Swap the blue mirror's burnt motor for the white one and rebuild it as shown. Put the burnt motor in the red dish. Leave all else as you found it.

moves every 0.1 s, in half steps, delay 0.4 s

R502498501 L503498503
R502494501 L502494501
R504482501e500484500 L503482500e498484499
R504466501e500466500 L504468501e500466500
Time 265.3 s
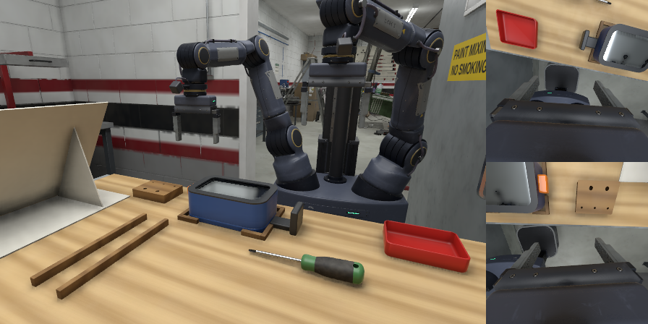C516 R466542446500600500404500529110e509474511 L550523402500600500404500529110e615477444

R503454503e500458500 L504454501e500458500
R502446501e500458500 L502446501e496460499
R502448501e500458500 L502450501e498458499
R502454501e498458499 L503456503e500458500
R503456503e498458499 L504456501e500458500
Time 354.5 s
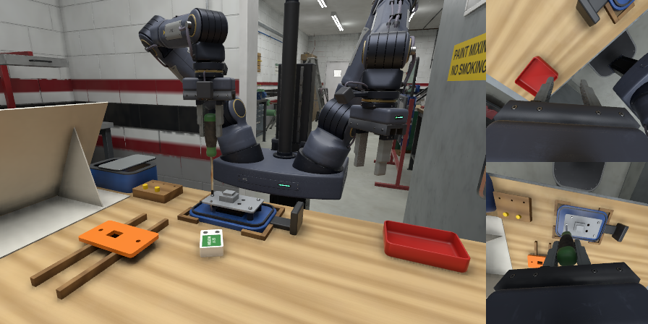C516 R481531409501600499599499484029e436467474 L567544388500600500472500596052e597447450

R499484503500562500500e511486508
R499492503498596501500e516480510
R499498503498610501500
R501498502500612500500
R501498502500614500500
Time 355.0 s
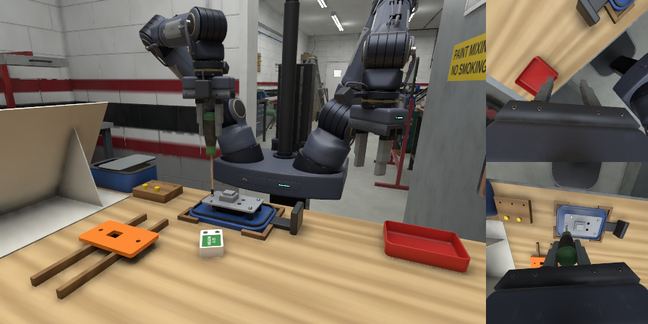C516 R481529409501600500597499475029e437466474 L567544388500600500472500596052e597447450

R501498502500616500500
R499498503500616500500
R499498503500614500500
R499498503500616500500
R499500503500614500500e517492503
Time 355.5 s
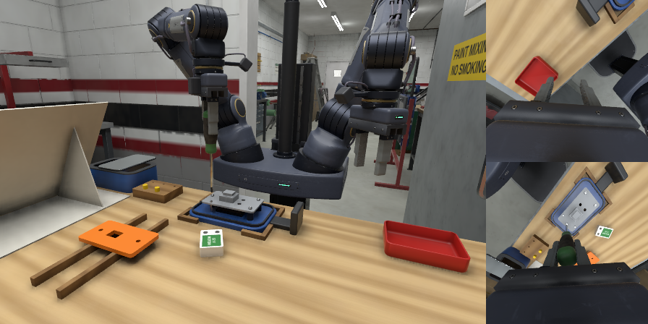C516 R481529409500600499532499405028e443460477 L567544388500600500472500596052e597447450

R501500502500616500500
R501498502500612500500
R501498502498612501500
R499498503498616501500
R500498504500614500500
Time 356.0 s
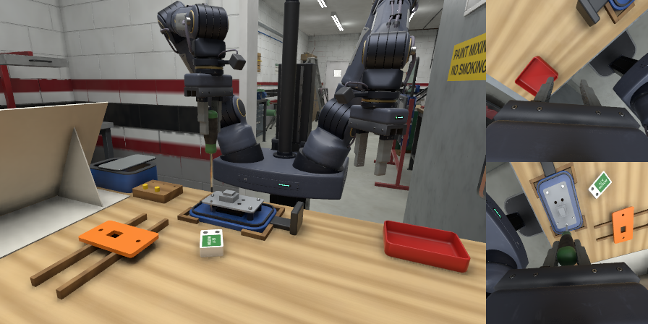C516 R481529409499600500432499427028e449456479 L567544388500600500472500596052e597447450

R501498502500616500500
R501500502500616500500
R501498502500614500500e512494501
R500498504500612500500
R499500503500614500500
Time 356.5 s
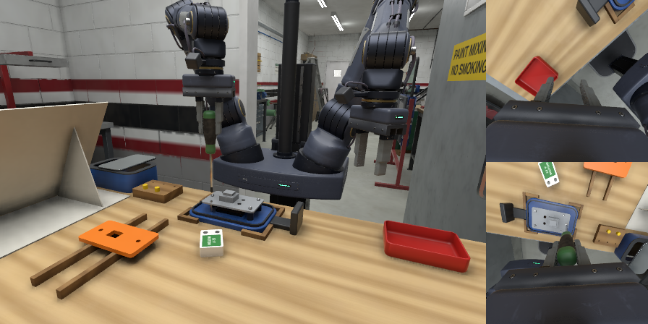C516 R481529409499600501403499524028e455453481 L567544388500600500472500596052e598447450

R501500502498614501500
R501500502498606501500
R502506504500560500500
R499514503500504500500
R499510503500448500500
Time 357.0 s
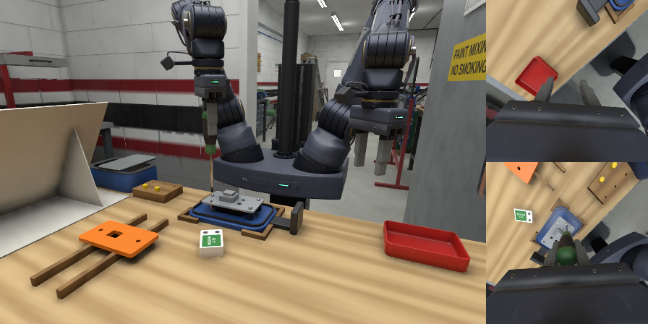C516 R481529409500600502475499597028e459451481 L567544388500600500472500596052e597447450

R499504503500406500500
R499504503500386500500
R499504503502384499500
R499504503502380499500e474514492
R499504503500380500500
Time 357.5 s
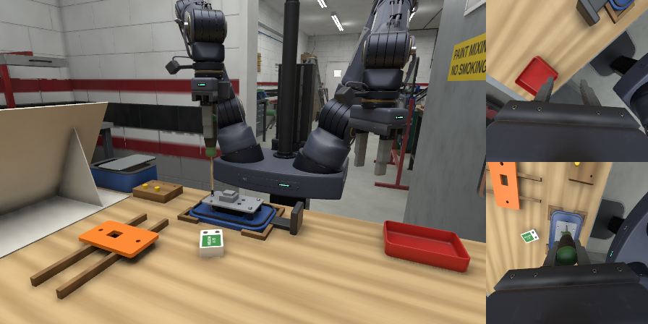C516 R481531409500600501507499600029e461450481 L567544388500600500472500596052e597447450

R497504504500382500500
R497504504500380500500
R499504503501384502500
R499504503501382502500
R499504503501382502500
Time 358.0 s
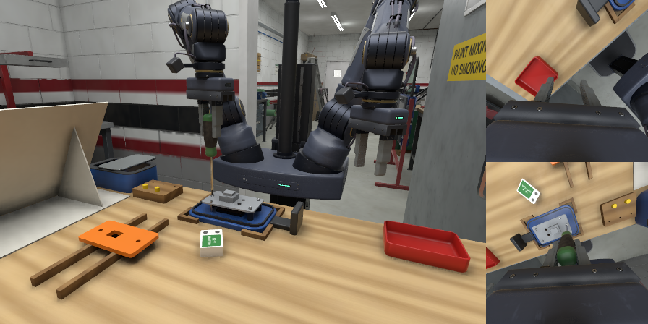C516 R481531409500600501416499555029e456453480 L567544388500600500472500596052e597447450

R497504504500382500500e472516491
R497504504500382500500
R497504504500382500500
R499504503501382502500
R499504503501382502500
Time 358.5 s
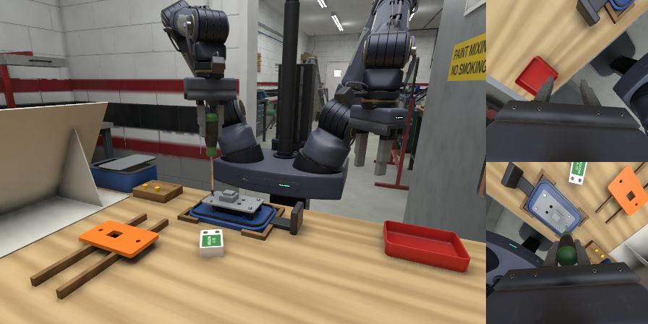C516 R481530409499600500413499451029e451455479 L567544388500600500472500596052e597447450

R499504503500382500500
R497504504500382500500e471524489
R499504503498380501500
R499504503500382500500
R499504503500382500500
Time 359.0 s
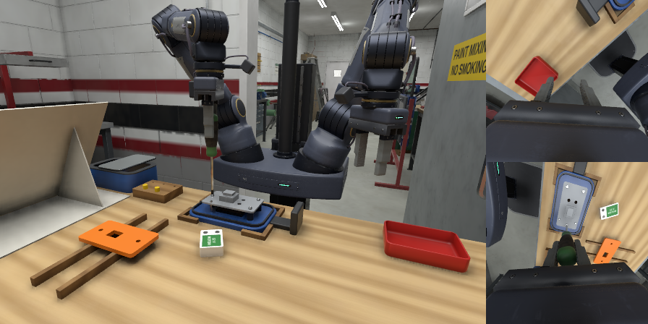C516 R481530409499600499503499400029e444459477 L567544388500600500472500596052e597447450

R499504503500392500500
R499504503500432500500
R499504503500474500500
hold
hold
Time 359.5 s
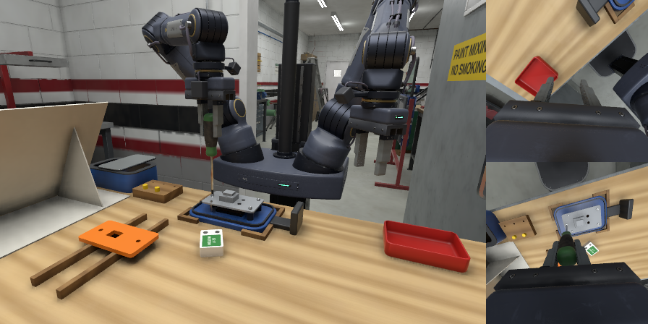C516 R481530409500600499590499456029e438465475 L567544388500600500472500596052e597447450

R499494503500512500500e498502501
R499484503500530500500
R499484503500564500500
R501492502498596501500
R501498502498610501500
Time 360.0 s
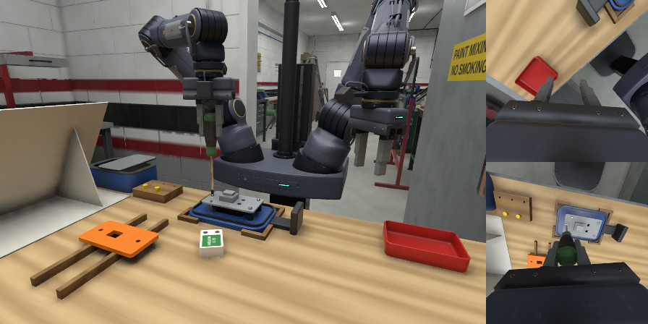C516 R481530409501600499599499485028e436467474 L567544388500600500472500596052e597447450

R501498502500612500500
R499498503500614500500
R499498503500616500500e519484507
R499498503500612500500
R499500503500614500500
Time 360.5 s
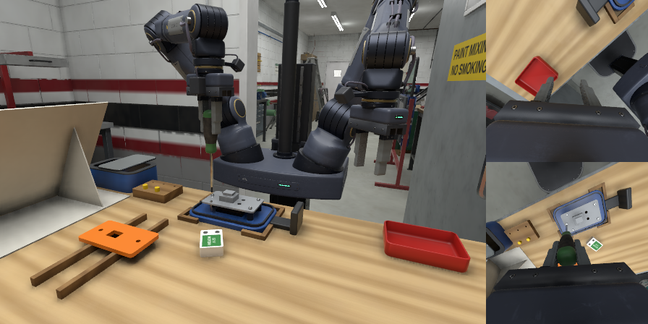C516 R481529409500600499568499427028e440462477 L567544388500600500472500596052e598447450

R501498502500614500500
R501498502500616500500
R501498502500614500500
R499498503498616501500
R499498503498614501500
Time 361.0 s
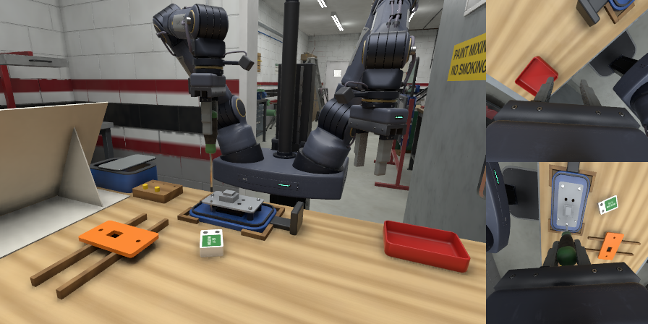C516 R481529409499600500470499405028e446458479 L567544388500600500472500596052e597447450

R502500504500614500500e513494500
R501500502500614500500
R501500502500616500500
R501498502500614500500
R501498502500612500500
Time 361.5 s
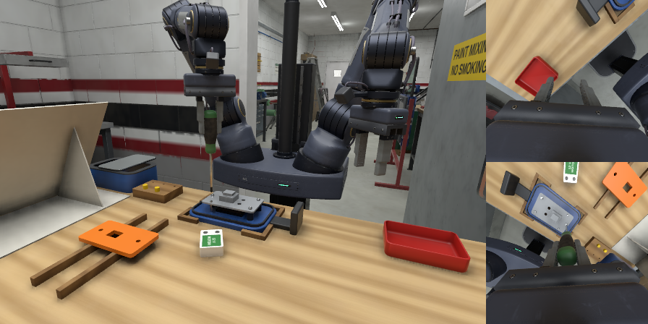C516 R481529409499600500402499482028e453454480 L567544388500600500472500596052e597447450

R499498503498614501500
R499498503498614501500
R500498504500614500500
R501500502500606500500
R501508502498562501500
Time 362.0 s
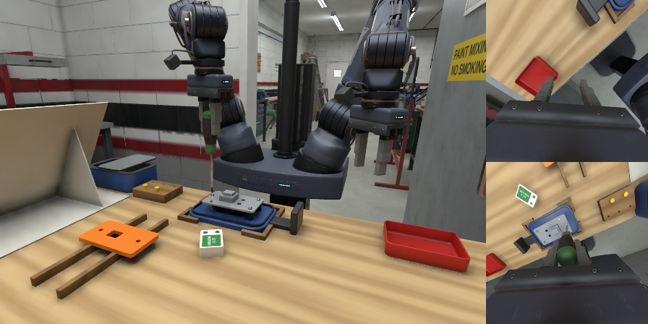C516 R481529409500600502437498578028e457452481 L567544388500600500472500596052e597447450

R499514503498506501500
R499510503499448498500
R499504503502406499500e479510492
R499504503500386500500
R500504504500382500500
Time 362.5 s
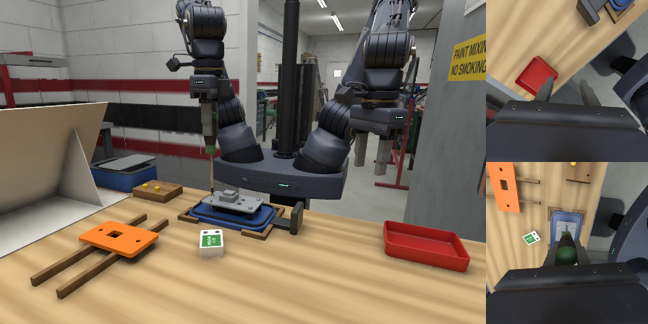C516 R481530409500600501522499597028e462450482 L567544388500600500472500596052e597447450

R500504504500382500500
R499504503501380502500
R499504503503382501500
R499504503503384501500
R497504504500382500500e474514492
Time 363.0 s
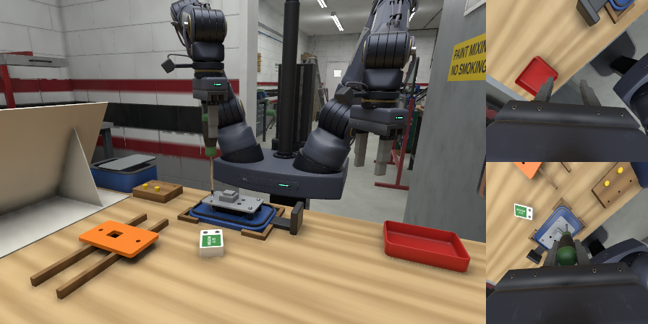C516 R481530409500600501447500585029e458452481 L567544388500600500472500596052e597447450

R497504504500380500500
R497504504501384502500
R499504503501382502500
R499504503501382502500
R497504504501384502500
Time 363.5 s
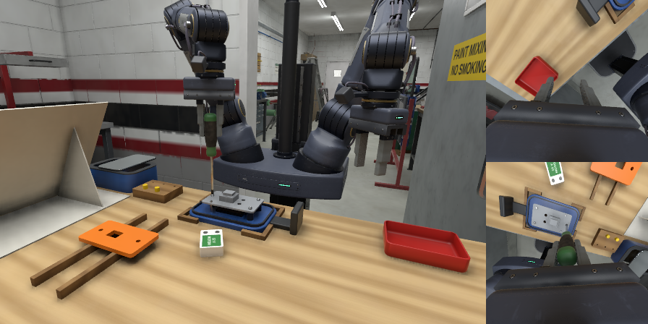C516 R481530409499600500400499492029e452454480 L567544388500600500472500596052e597447450

R497504504500382500500e472520491
R497504504500384500500
R499504503499384503500
R499504503499382503500
R499504503500384500500
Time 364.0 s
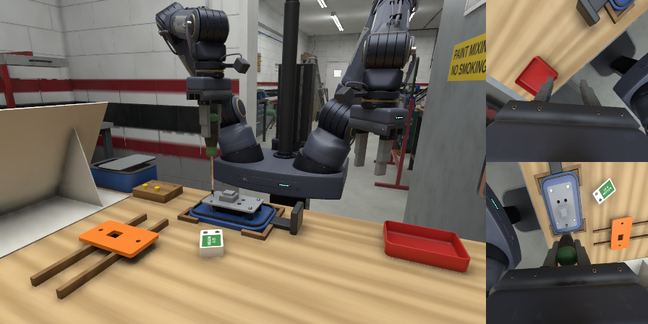C516 R481530409499600500461499408029e447457478 L567544388500600500472500596052e597447450

R496504502500382500500e469530486
R499504503500382500500
R499504503500390500500
R499504503500432500500
R499504503500474500500
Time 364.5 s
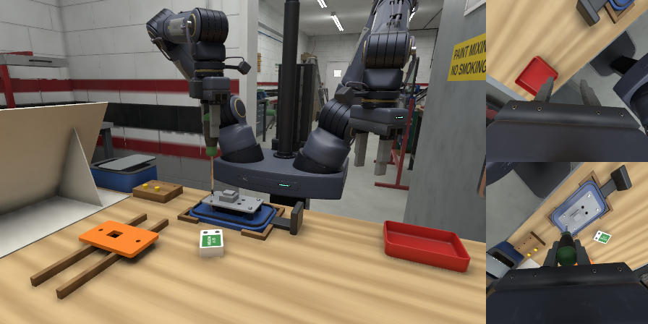C516 R481530409500600499562499422028e441462476 L567544388500600500472500596052e597447450

hold
hold
R499494503500510500500
R499484503500528500500
R499484503500562500500
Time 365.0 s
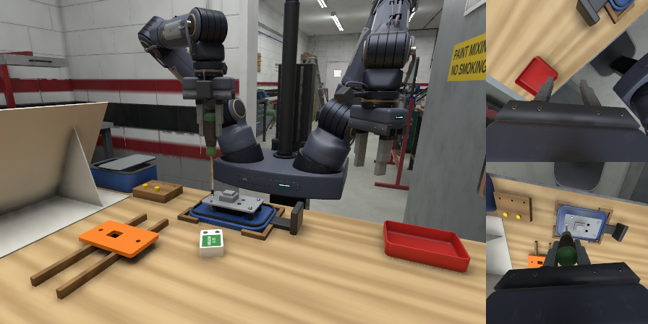C516 R481530409501600499599499484028e436468473 L567544388500600500472500596052e597447450

R501492502498596501500
R501498502498612501500e520478510
R501498502500616500500
R499498503500616500500
R499498503500614500500
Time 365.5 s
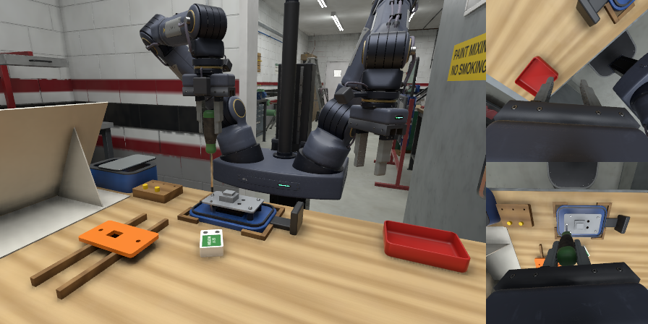C516 R481528409501600499592499461028e438465475 L567544388500600500472500596052e598447450

R499498503500614500500
R501498502500612500500
R501498502500614500500
R499498503500614500500e517490503
R499500503500614500500
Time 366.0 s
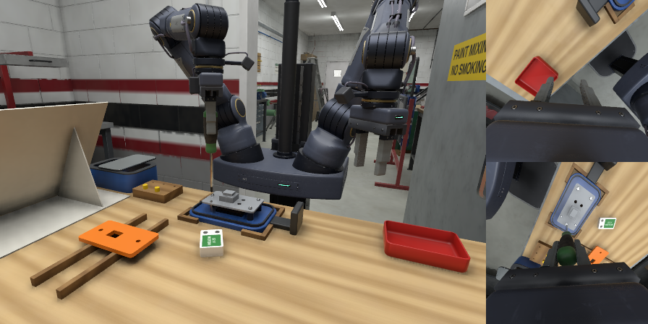C516 R481528409499600499510499401028e444459478 L567544388500600500472500596052e597447450

R499500503500614500500
R501498502500612500500
R501498502498614501500
R501498502500614500500
R500498504500612500500
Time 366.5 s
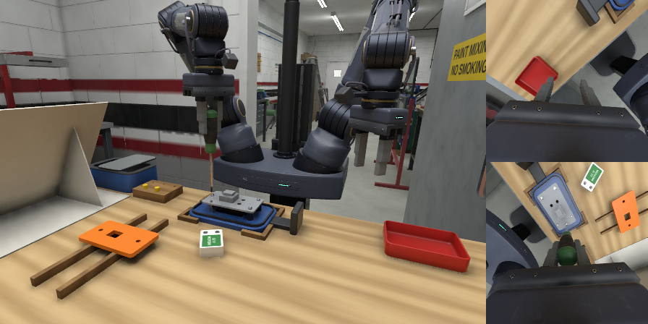C516 R481529409499600500418499443028e450456479 L567544388500600500472500596052e597447450

R499498503500614500500
R501500502500614500500e512496503
R501500502500618500500
R499498503500612500500
R502498504498612501500
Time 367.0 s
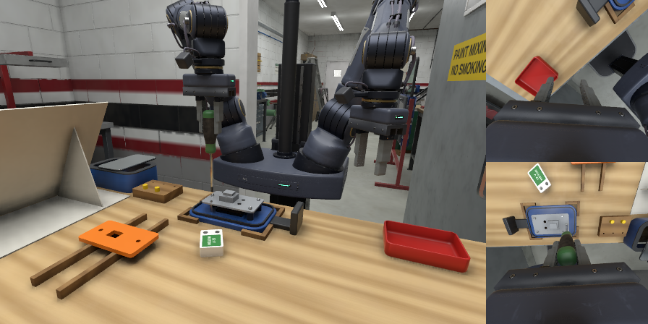C516 R481528409499600501411499545028e456452481 L567544388500600500472500596052e597447450

R502500504498606501500
R501508502500562500500
R498514501500504500500
R499512503500448500500
R500504504500406500500
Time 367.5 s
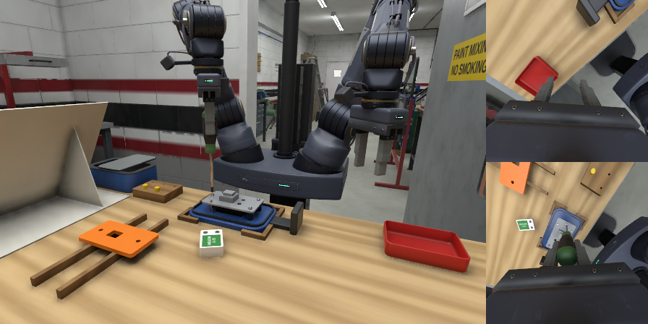C516 R481529409501600501496499600028e460451482 L567544388500600500472500596052e598447450

R499504503502386499500
R499504503502382499500
R499504503500382500500e473512490
R500504504500380500500
R497504504502384499500
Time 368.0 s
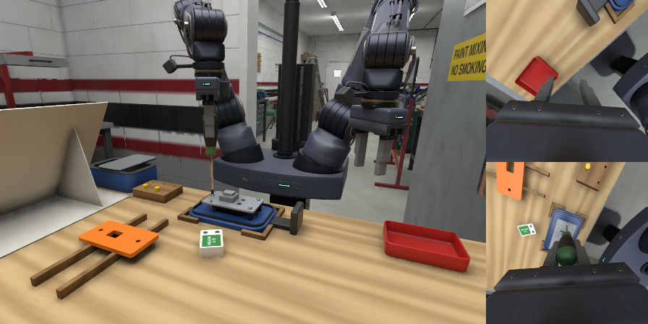C516 R481530409500600500487500599028e460451482 L567544388500600500472500596052e597447450

R499504503501384502500
R499504503501382502500
R497504504501382502500
R497504504500382500500
R497504504501380502500
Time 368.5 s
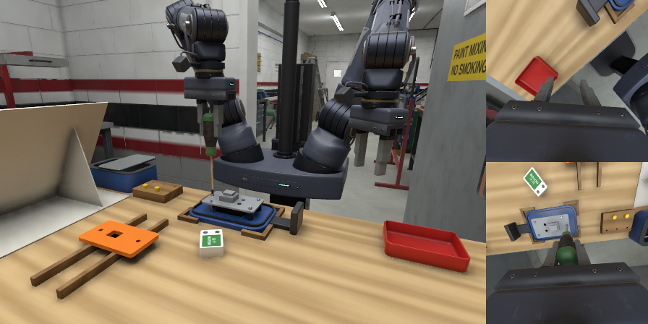C516 R481530409500600501406500535028e454453480 L567544388500600500472500596052e597447450

R499504503501384502500e473518490
R497504504501384502500
R497504504500384500500
R497504504500384500500
R499504503499382503500
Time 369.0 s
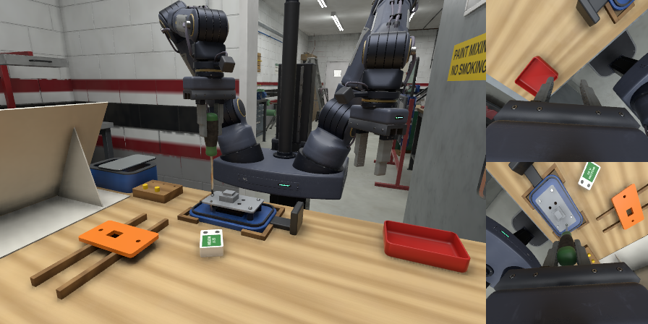C516 R481530409499600500426499433028e449456479 L567544388500600500472500596052e597447450

R499504503499380503500
R498504501500384500500e469528486
R498504501500384500500
R499504503500382500500
R499504503500390500500
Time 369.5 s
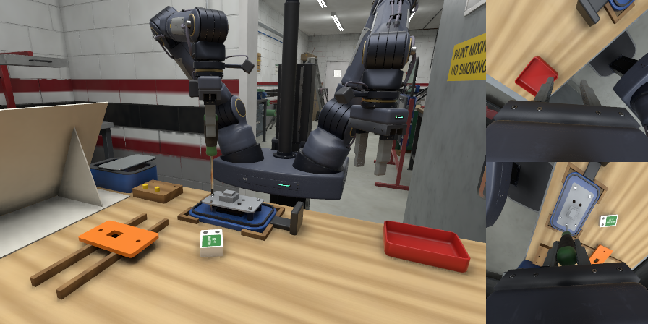C516 R481530409500600499524499403028e443460477 L567544388500600500472500596052e597447450

R499504503500430500500
R499504503500472500500
R499504503
hold
R499502503500502500500
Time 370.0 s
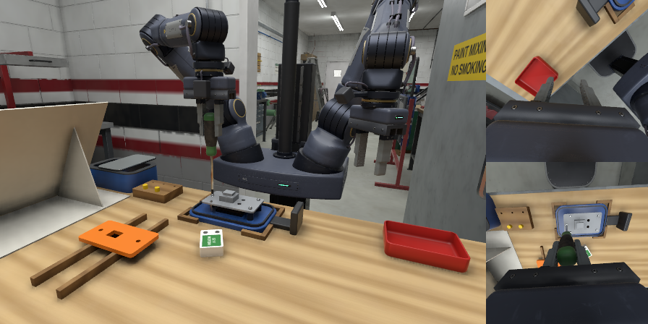C516 R481530409500600499596499473028e436467474 L567544388500600500472500596052e597447450

R499494503500510500500
R499484503500528500500
R499484503498564501500
R501492502498600501500e519480511
R501498502500616500500
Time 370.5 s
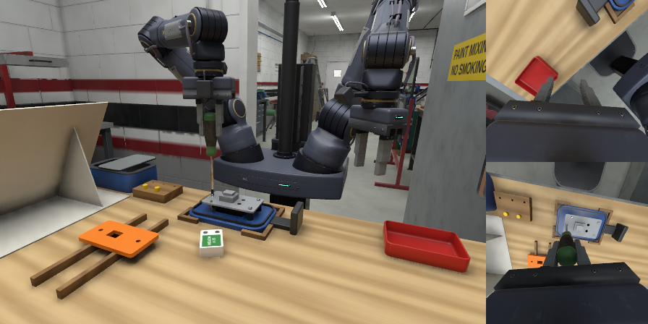C516 R481530409501600499599499484028e436468473 L567544388500600500472500596052e597447450

R499500503500618500500
R499498503500622500500
R499498503500622500500
R501498502498620501500
R501500502498620501500
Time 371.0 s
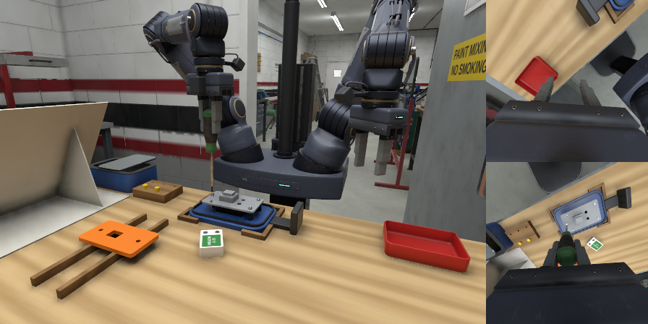C516 R481528409500600499567499426028e440463476 L567544388500600500472500596052e598447450

R501498502500618500500
R499498503500620500500e516490501
R499498503500620500500
R499500503500622500500
R501500502500622500500
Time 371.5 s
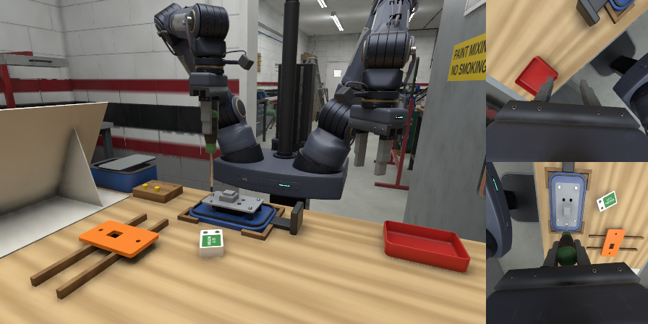C516 R481528409499600499462499408028e447457479 L567544388500600500472500596052e598447450

R502500504500610500500
R500506504498562501500
R499514503500508500500
R498512501500448500500
R498510501500406500500
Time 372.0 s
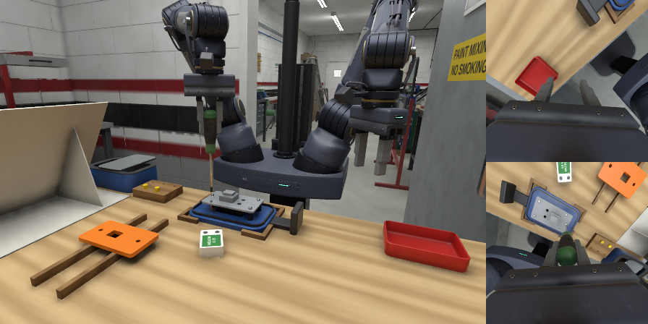C516 R481529409499600501400499495028e453454480 L567544388500600500472500596052e597447450

R499510503499386498500
R499510503499382498500e472518493
R501510502500382500500e472520491
R501510502500380500500e473518490
R499510503502382499500
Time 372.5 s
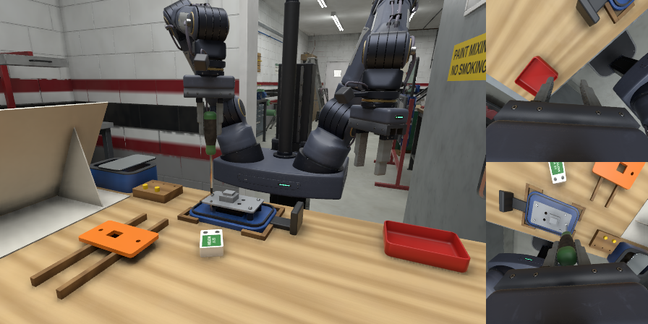C516 R481529409498600501401498487028e452454479 L567544389500600500472500596052e597447450

R499510503502382499500
R500510504502380499500
R500510504500380500500
R500510504502380499500e468526489
R499510503502382499500e468530484
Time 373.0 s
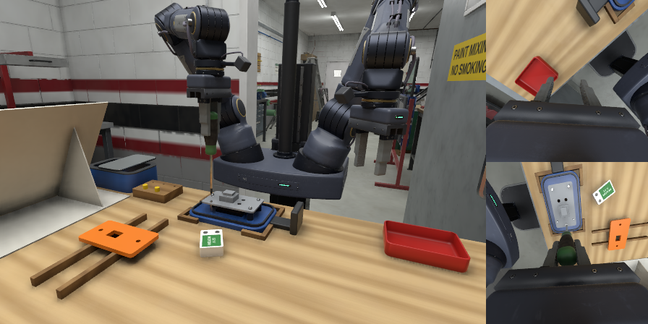C516 R481529409498600499464499407028e446458478 L567544388500600500472500596052e597447450

R497510504502384499500e471530485
R498510505502390499500e473530484
R498510505500428500500
hold
R499510503501494502500
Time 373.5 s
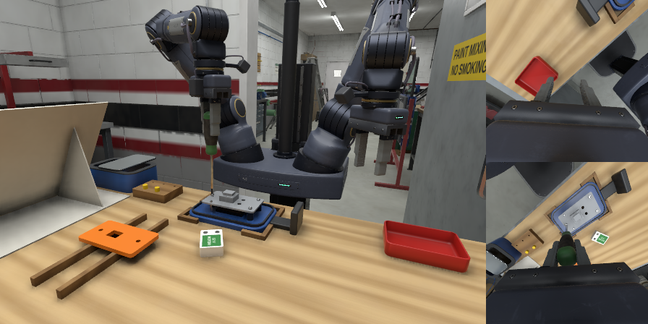C516 R481529409500600498566499425028e440463476 L567544388500600500472500596052e597447450

R499510503
hold
R497504504
R497480504502508499500
R500454504500524500500
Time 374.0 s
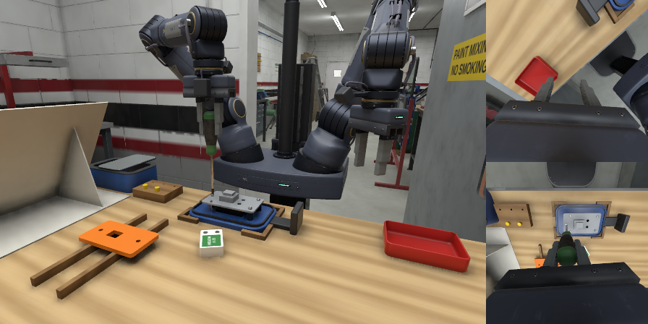C516 R481529409501600498595499468028e436467474 L567544388500600500472500596052e597447450

R512458501500562500500
R521482501501598502500
R525496497500614500500
R525498497498618501500
R523498498500618500500e528486493
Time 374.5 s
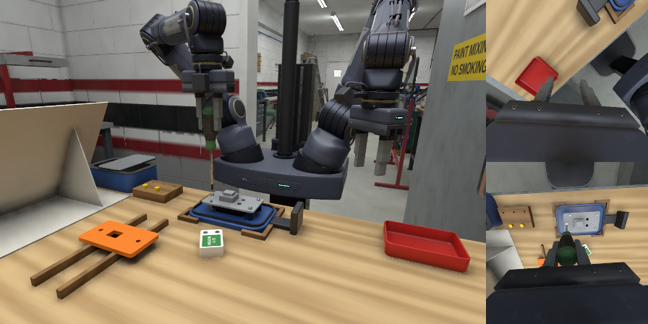C516 R481525409501600499592499460028e438465475 L567544388500600500472500596052e597447450

R523498498500618500500
R523500498500618500500
R526498499500618500500
R526498499500620500500
R523498498500618500500
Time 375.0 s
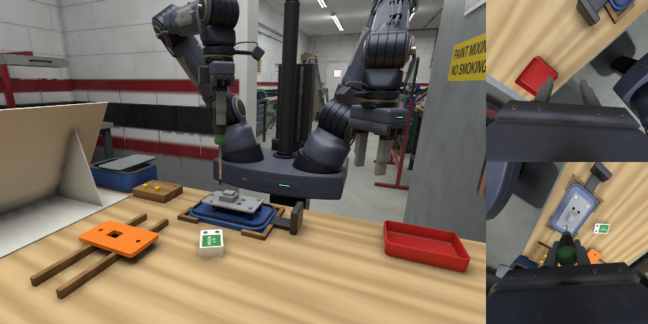C516 R487523408499600499515499401028e447459475 L567544388500600500472500596052e597447450

R523498498498618501500
R523498498498616501500e526492494
R526498499500618500500e524494495
R524500500499618498500e527494496
R523500498500618500500
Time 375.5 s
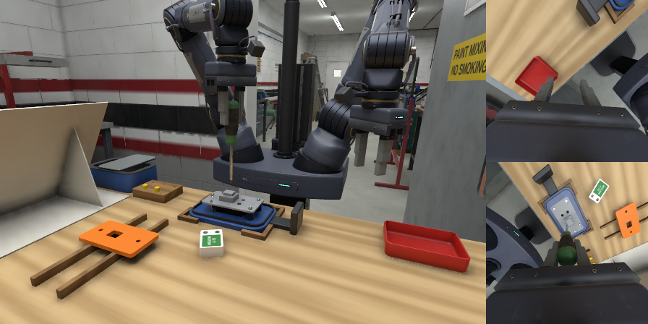C516 R494523407499600501418499443028e456455474 L567544388500600500472500596052e597447450

R525498497500620500500
R526498499498618501500
R524498500498618501500
R524498500500620500500
R525498497499620498500
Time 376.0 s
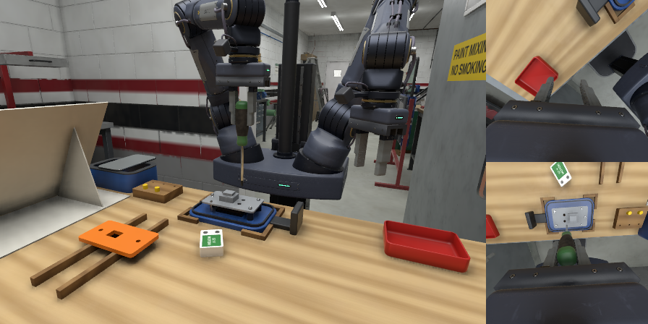C516 R501523406499600502412499548028e463453473 L567544388500600500472500596052e598447450

R525498497498620501500
R522500499498610501500
R513514500500568500500
R504524503500524500500e498502492
R499518503
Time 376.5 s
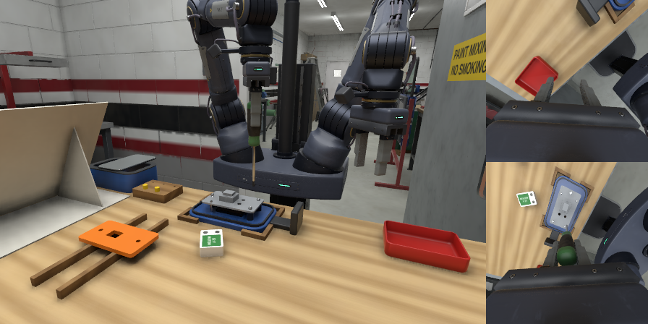C516 R508523405501600501504499600028e473451473 L567544388500600500472500596052e598447450

hold
hold
hold
hold
hold
